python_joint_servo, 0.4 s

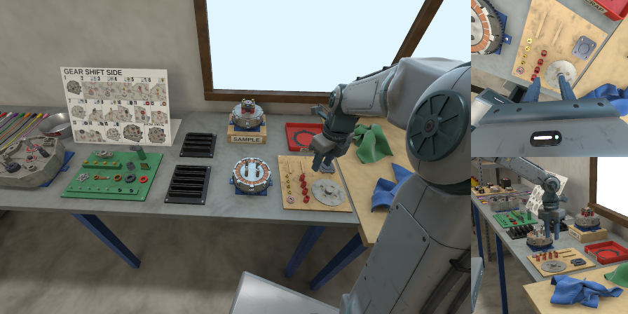R joints -15 14 -5 109 1 56 -38, 497 82 130, 1 -1 -100, 74 -67 1, 37. Torso joints 425. Base. Head 21 46. Camera -1 178 617, 65 24 -72, 35 -94 0
arm.servo_j([-0.264, 0.250, -0.086, 1.904, 0.014, 0.983, -0.659])
arm.gripper.move(0.037)
torso.move(0.425)
base.move(0.000, 0.000, 0.000)
head.move(0.359, 0.809)

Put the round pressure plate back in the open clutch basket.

arm.servo_j([-0.255, 0.318, -0.225, 1.990, 0.089, 0.848, -0.374])
head.move(0.356, 0.809)
